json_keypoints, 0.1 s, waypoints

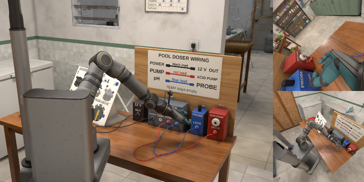R 380 -465 131, 65 -72 -25, -71 -46 -53, 18, tips 14 18 91, 14 60 92, 5 37 62. Base. Camera -1040 -353 725, 95 10 -31, 11 -99 0
{"arm": {"points": [302.1, -378.4, 161.9, 393.2, -456.1, 141.5, 366.1, -473.4, 121.5], "thumb": [13.6, 18.2, 90.7], "index": [13.7, 60.4, 91.9], "middle": [4.8, 36.8, 62.2]}, "base": [0.0, 0.0, 0.000]}

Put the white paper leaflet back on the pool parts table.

{"arm": {"points": [345.1, -286.2, 148.8, 411.8, -386.2, 166.7, 392.0, -397.6, 136.3], "thumb": [13.7, 18.4, 90.7], "index": [13.4, 61.3, 91.4], "middle": [4.8, 36.9, 62.3]}}
